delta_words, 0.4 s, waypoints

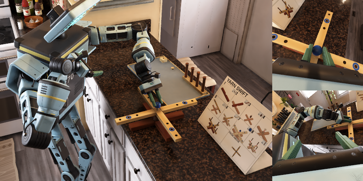R -199 799 1339, 51 40 76, 65 39 -65, 110. L 123 1075 1402, 38 71 -59, -85 2 -52, 31. Base. Camera 1209, 0 58 82, 100 -1 0

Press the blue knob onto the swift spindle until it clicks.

R right 0 tipaway 0 L down 4 tipaway 0 close 31 B500500500
